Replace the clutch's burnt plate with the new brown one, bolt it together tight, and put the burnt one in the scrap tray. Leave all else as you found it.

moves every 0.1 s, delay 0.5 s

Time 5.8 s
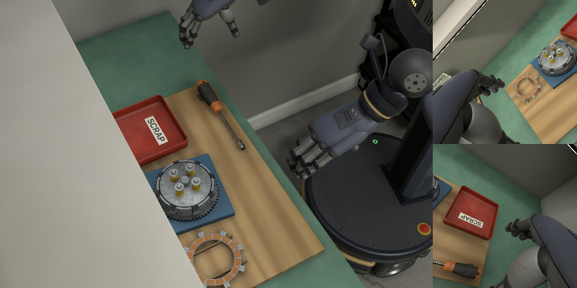C556 R497722477500600500404500472096t515488623i521606624m504606625r487607622l472604602e535701559 L548700382500600500596500528096t515512623i521394624m504394625r487393622l472396602e631696357

hold
R500498500 L500498500
R500493500e500493500 L500493500e500493500
R500486500e500486500 L500486500e500485500
R501479501e500480500 L501479501e500480500
R501474501e500477500 L501475501e498478500
R500473500e500476499 L500474500e497477501
R500475500e500476499 L500475500e499477500
R500478500e500477500 L500478500e500477500
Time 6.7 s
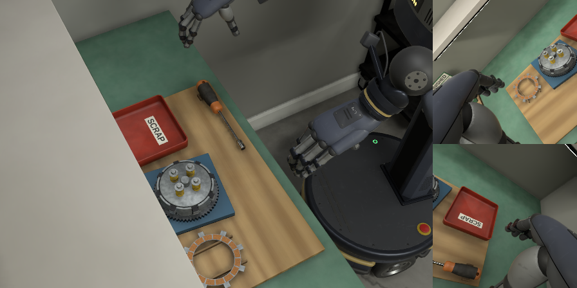C556 R497720477500600500404500472096t515488623i521606624m504606625r487607622l472604602e535700558 L548698382500600500596500528096t515512623i521394624m504394625r487393622l472396602e630695357

R500480500e500479501 L500479500e501478500
R500480500e500480500 L500479500e500479500
R500480500e500480500 L500479500e500480500
R500479500e500479500 L500479500e500480500
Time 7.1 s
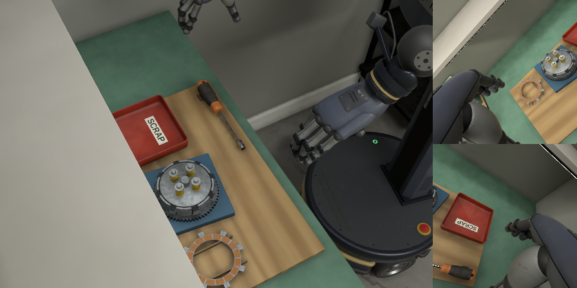C556 R497709477500600500404500472096t515488623i521606624m504606625r487607622l472604602e535691558 L548687382500600500596500528096t515512623i521394624m504394625r487393622l472396602e630686357

R500479500e500479500 L500480500e501479500
R500478500e500478500 L501479500e500478500
R501480501e500480500 L501479501e500479500
R501482501e500482501 L500482501e501481500
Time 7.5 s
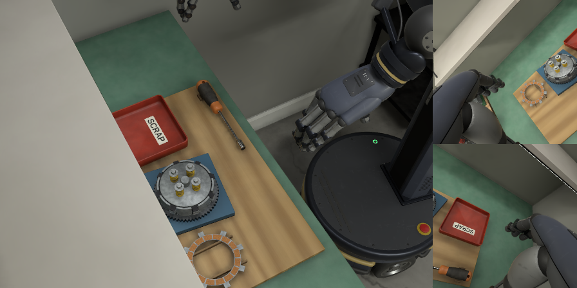C556 R497700477500600500404500472096t515488623i521606624m504606625r487607622l472604602e535681558 L548678382500600500596500528096t515512623i521394624m504394625r487393622l472396602e630676357

R500488500e501485501 L500488500e503484499
Le502491500
R500499500 L500499500
hold
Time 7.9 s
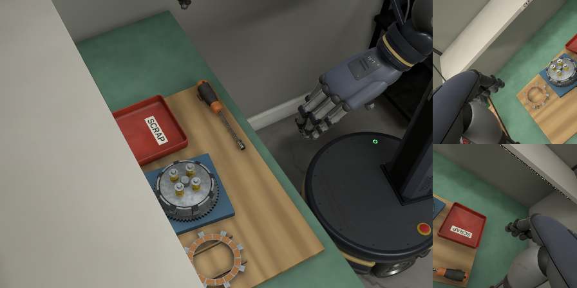C556 R497691477500600500404500472096t515488623i521606624m504606625r487607622l472604602e535672558 L548669382500600500596500528096t515512623i521394624m504394625r487393622l472396602e630667357

hold
hold
B500500501
B503500507
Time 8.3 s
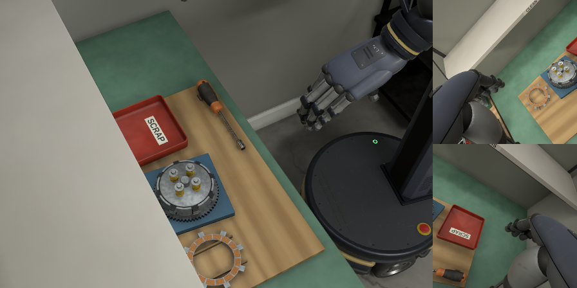C556 R497687477500600500404500472096t515488623i521606624m504606625r487607622l472604602e535666558 L548665382500600500596500528096t515512623i521394624m504394625r487393622l472396602e631661357

B508500519
L500500498 B514500533
R498501496 B520501546
B525501557
B529502566
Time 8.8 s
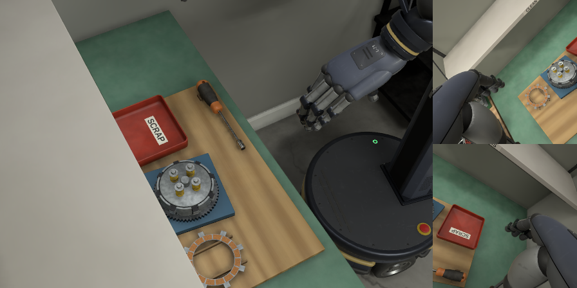C556 R497687477500600500404500472096t515488623i521606624m504606625r487607622l472604602e535666558 L548665382500600500596500528096t515512623i521394624m504394625r487393622l472396602e631661357

L501501498 B531502572
R501500499 B533502576
B533502576
B532502575
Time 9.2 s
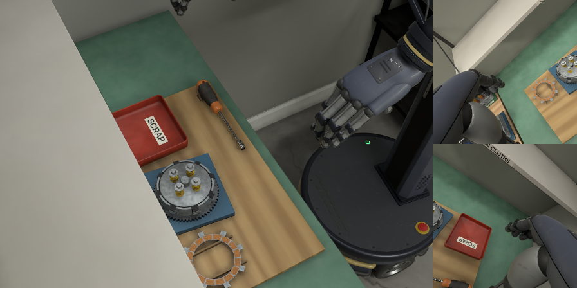C556 R495686463500600500407500464096t515488623i521606624m504606625r487607622l472604602e525666547 L554664372500600500593500536096t515512623i521394624m504394625r487393622l472396602e638661354

B531502571
R501499501 B528502565
B524502556
B519501545
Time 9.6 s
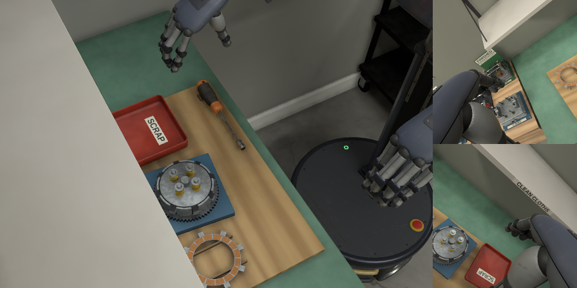C556 R493687426500600500416500445096t515488623i521606624m504606625r487607622l472604602e505666515 L569665350500600500584500555096t515512623i521394624m504394625r487393622l472396602e656661350

L500498503 B514501531
B509501518
R499499504
R498499504 L498499502
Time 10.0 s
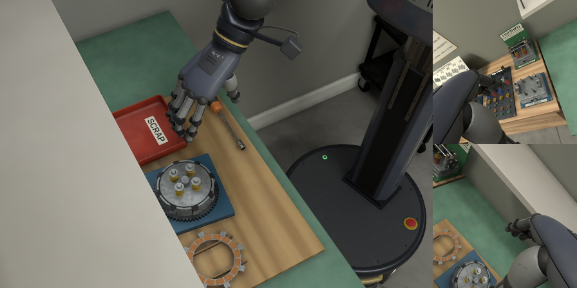C556 R499687389500600500430500429096t515488623i521606624m504606625r487607622l472604602e493666479 L590665331500600500570500571096t515512623i521394624m504394625r487393622l472396602e675661350

hold
hold
hold
hold
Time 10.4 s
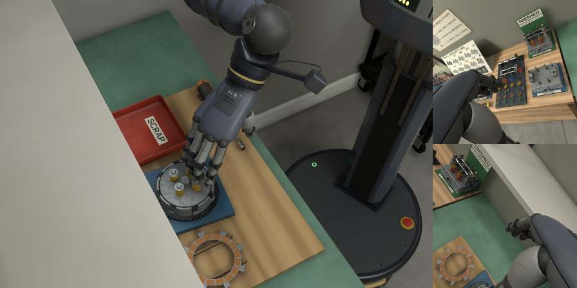C556 R505687372500600501437500422096t515488623i521606624m504606625r487607622l472604602e489666461 L601665324500600500563500578096t515512623i521394624m504394625r487393622l472396602e683661351

hold
hold
hold
R500500501 B500500500
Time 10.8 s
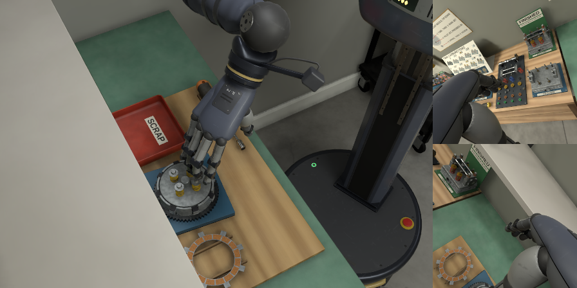C556 R504686373500600500437500422096t515488623i521606624m504606625r487607622l472604602e489666462 L601665324500600500563500578096t515512623i521394624m504394625r487393622l472396602e683661351

R497503502500501500500
R492509505499503499500
R485517510498504498500
R479525516498506498500
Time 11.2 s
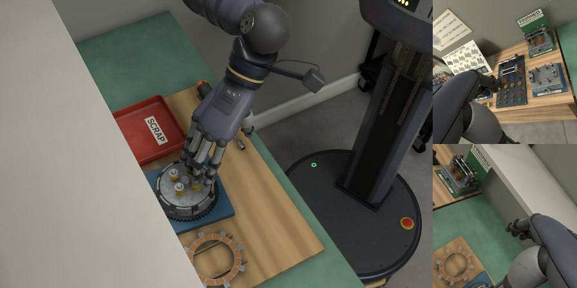C556 R505687373500600500437500422096t515488623i521606624m504606625r487607622l472604602e489666461 L601665324500600500563500578096t515512623i521394624m504394625r487393622l472396602e683661351

R474532523497508498500
R471538530497510498500
R469543537497511498500
R469546544497511498500
